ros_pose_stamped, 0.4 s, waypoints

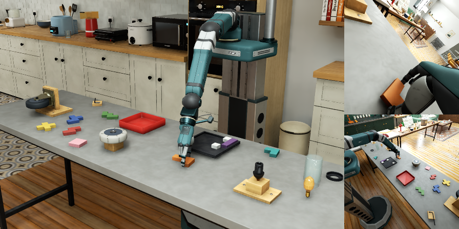R 694 314 867, 1 -2 -100, 89 45 0, 37, tips 14 10 124, 15 81 125, 6 44 64. Base. Camera 1738 1325 1561, -65 -68 -33, -72 69 -1
pose: {position: {x: 0.6941, y: 0.3139, z: 0.8673}, orientation: {x: 0.526, y: 0.851, z: -0.005, w: 0.007}}
gripper: {position: 0.0369}
thumb: {thumb_x: 0.0136, thumb_y: 0.0103, thumb_z: 0.1242}
index: {index_x: 0.0153, index_y: 0.0806, index_z: 0.1255}
middle: {middle_x: 0.0062, middle_y: 0.0439, middle_z: 0.0642}
base: {forward: 0.0000, left: 0.0000, turn_left: 0.000}

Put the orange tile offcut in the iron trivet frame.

pose: {position: {x: 0.6979, y: 0.3095, z: 0.8663}, orientation: {x: 0.656, y: 0.746, z: 0.075, w: -0.085}}
gripper: {position: 0.0227}
thumb: {thumb_x: 0.0158, thumb_y: 0.0190, thumb_z: 0.1238}
index: {index_x: 0.0156, index_y: 0.0731, index_z: 0.1249}
middle: {middle_x: 0.0062, middle_y: 0.0443, middle_z: 0.0630}
